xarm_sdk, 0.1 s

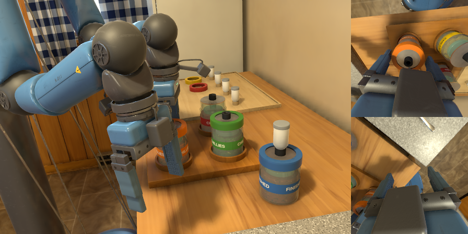R 371 -430 125, 11 -8 -99, -60 -80 0, 94. L 397 -193 114, 0 0 -100, 17 99 0, 94. Base. Camera 415 -826 410, -1 92 -39, 99 -4 -10
right.set_servo_cartesian([370.6, -430.2, 125.4, 180.0, -8.1, -36.8])
right.set_gripper_position(850)
left.set_servo_cartesian([397.2, -192.6, 114.4, -179.9, -0.1, 170.2])
left.set_gripper_position(849)
base.move(0.0, 0.0, 0.0)

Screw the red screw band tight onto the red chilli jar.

right.set_servo_cartesian([370.4, -430.4, 124.9, 180.0, -8.1, -36.8])
left.set_servo_cartesian([399.4, -186.9, 145.2, -178.7, 1.0, 173.0])
left.set_gripper_position(850)
base.move(-0.1, 0.0, 0.0)
